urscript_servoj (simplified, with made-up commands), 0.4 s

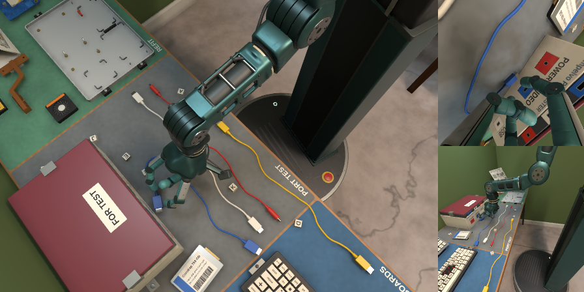R joints -11 4 78 0 -80 -3, 483 81 839, 64 16 -75, 73 17 66, 40, tips 0 30 106, 24 14 152, -23 13 152. Torso joints 836. Base. Camera 444 300 1594, -15 -31 -94, -87 50 -3
servoj([-0.1844, 0.0668, 1.3575, 0.0067, -1.3990, -0.0481])
rq_move(186)
set_thumb([0.000, 0.030, 0.106])
set_index([0.024, 0.014, 0.152])
set_middle([-0.023, 0.013, 0.152])
set_torso([0.836])
set_base([0.000, 0.000, 0.0000])

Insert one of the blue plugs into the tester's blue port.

servoj([-0.1733, 0.0610, 1.3704, 0.0075, -1.4063, -0.0810])
rq_move(187)
set_middle([-0.024, 0.013, 0.152])
